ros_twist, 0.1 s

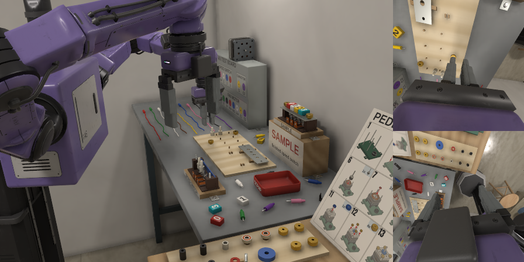R 410 -246 313, 1 0 -100, -76 -65 0, 94. L 437 311 104, 0 -1 -100, -95 -30 0, 17. Base. Camera 441 -968 545, -3 94 -35, 100 1 -6

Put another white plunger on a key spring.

right_twist: {linear: {x: 0.000, y: 0.000, z: 0.000}, angular: {x: 0.00, y: 0.00, z: 0.00}}
right_gripper: {position: 0.094}
left_twist: {linear: {x: 0.023, y: 0.240, z: -0.028}, angular: {x: 0.00, y: 0.00, z: 0.00}}
left_gripper: {position: 0.017}
cmd_vel: {linear: {x: 0.000, y: 0.000}, angular: {z: 0.00}}
